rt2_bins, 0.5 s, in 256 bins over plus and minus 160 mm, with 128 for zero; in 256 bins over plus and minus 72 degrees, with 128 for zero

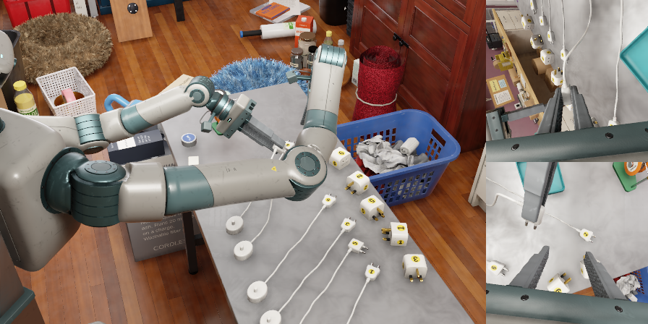R 708 -424 122, 5 23 -97, 93 36 13, 68. L 620 -381 119, 14 -83 -54, -1 55 -84, 16. Camera -546 -887 1151, 67 35 -65, 45 -89 -2

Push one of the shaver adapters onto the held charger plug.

0 190 126 100 92 125 148 120 128 128 128 128 128 128 255
